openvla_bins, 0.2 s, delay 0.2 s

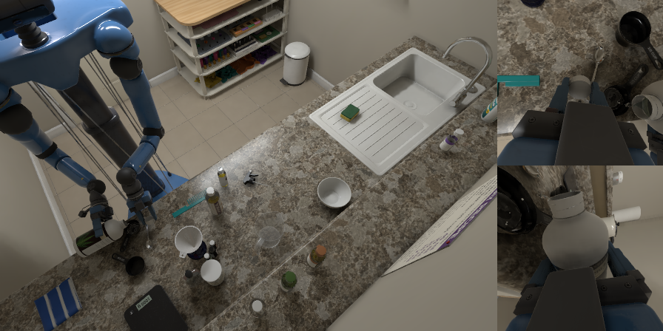R -609 296 1175, 35 87 -34, -2 -36 -93, 89. L -441 237 1229, 27 86 43, -91 37 -18, 41. Base. Camera 1215, -4 -52 -86

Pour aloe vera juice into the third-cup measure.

128 128 128 128 128 128 225 128 128 128 128 128 128 96 128 128 128
